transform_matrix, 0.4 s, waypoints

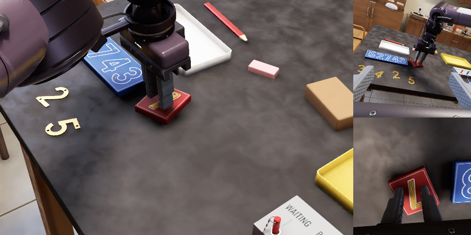R 676 -192 31, 6 -4 -100, 51 86 0, 24. L 419 166 234, 72 -68 -17, -64 -73 24, 110. Camera 100 -466 561, 68 29 -67, 38 -92 -1
right matrix: -0.858 0.511 0.058 0.676 0.510 0.860 -0.035 -0.192 -0.068 -0.001 -0.998 0.031; gripper: 0.024
left matrix: 0.286 -0.638 0.715 0.419 0.066 -0.732 -0.679 0.166 0.956 0.241 -0.167 0.234; gripper: 0.110

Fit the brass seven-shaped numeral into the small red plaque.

right matrix: -0.857 0.511 0.061 0.649 0.510 0.859 -0.040 -0.179 -0.073 -0.003 -0.997 0.078; gripper: 0.042
left matrix: 0.285 -0.638 0.715 0.419 0.065 -0.732 -0.678 0.166 0.956 0.240 -0.167 0.234
